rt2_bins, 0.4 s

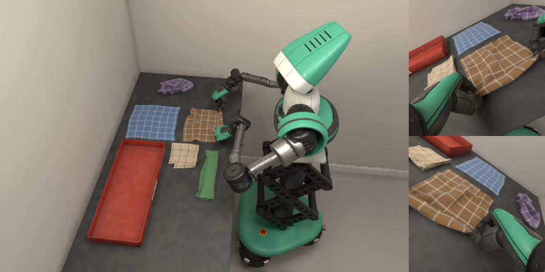R 395 -254 870, -13 16 -98, 98 14 -11, 0, tips 15 39 123, 16 55 124, 6 45 65, -10 42 58, -22 40 53. L 358 -38 872, -9 -26 -96, -100 0 9, 0, tips 16 -42 123, 17 -55 124, 7 -45 63, -10 -43 56, -22 -42 51. Base. Camera 299 1194 2229, 8 -67 -74, -99 -12 0

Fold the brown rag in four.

0 124 127 127 128 130 128 232 128 122 129 127 135 129 128 127 133 128 127 132 128 128 132 124 128 128 128 128 128 239 127 141 131 126 117 131 128 129 133 128 130 133 128 130 134 128 128 128
